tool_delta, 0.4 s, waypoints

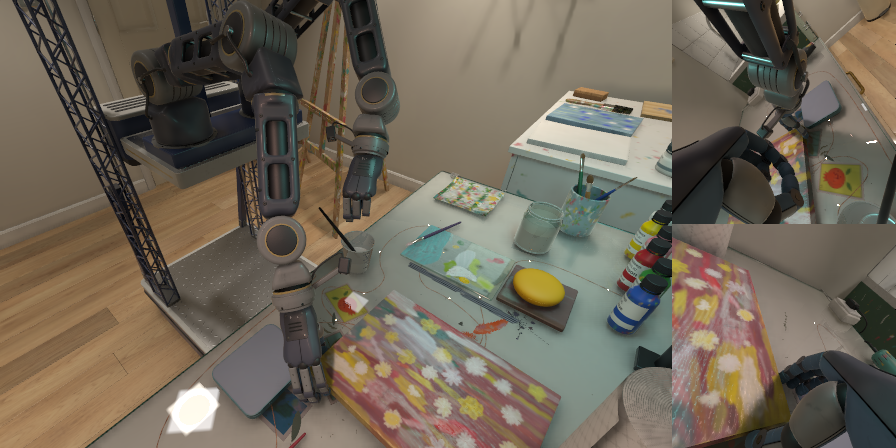R -23 503 289, 25 97 1, 1 0 -100, 57, tips 13 5 104, 18 72 105, 3 79 105, -10 79 102. L 31 359 495, -2 100 -5, 26 5 96, 0, tips 15 -32 90, 17 -41 91, 6 -38 53, -8 -36 47. Camera 519, 0 60 80, 100 0 0

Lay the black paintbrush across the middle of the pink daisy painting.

R500500500499500499499t500500500i500501500m500500500r500500500 L506506505499503500500t500503500i499495500m500501503r500502505
